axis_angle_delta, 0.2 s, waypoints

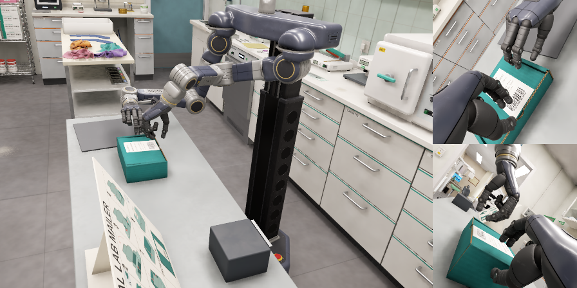R 506 -112 937, 23 68 -69, 22 66 72, 45, tips 15 17 125, 24 76 125, 6 77 125, -9 40 66, -22 39 59. L 482 5 972, -9 8 -99, -78 62 12, 20, tips 15 -29 125, 23 -64 125, 7 -65 126, -10 -41 66, -21 -39 60. Base. Camera 982 1011 1519, -54 -71 -46, -82 57 7

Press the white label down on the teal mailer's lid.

right position: 0.0 0.0 -0.1; gripper: 4.4; thumb: 0.0 0.1 0.0; index: 0.0 0.0 0.0; middle: 0.0 0.0 0.0; ring: 0.0 0.0 0.0; little: 0.0 0.0 0.0
left position: -0.1 0.0 -0.1; gripper: 2.1; thumb: 0.0 0.0 0.0; index: 0.0 0.0 0.0; middle: 0.0 0.0 0.1; little: 0.0 0.0 0.0
base: 0.0 0.0 0.0
